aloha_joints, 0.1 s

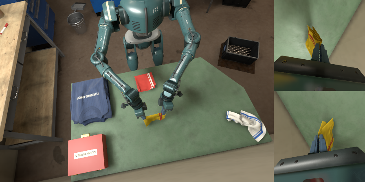R joints 82 22 -84 57 77 -63 -55, 684 -132 969, 41 19 -89, -91 2 -41, 4. L joints 90 2 -101 44 89 -57 -48, 679 -6 973, 40 -20 -89, 91 -1 41, 4. Torso joints 424. Base. Camera 871 -138 1843, -39 -1 -92, 18 98 -8
[1.570, 0.033, -1.755, 0.771, 1.560, -0.998, -0.840, 0.04, 1.439, 0.383, -1.461, 1.001, 1.343, -1.101, -0.960, 0.04, 0.424, 0.000, 0.000, 0.000]

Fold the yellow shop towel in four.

[1.528, -0.037, -1.743, 0.624, 1.555, -0.964, -0.918, 0.06, 1.417, 0.342, -1.457, 0.908, 1.331, -1.052, -1.013, 0.06, 0.424, 0.000, 0.000, 0.000]
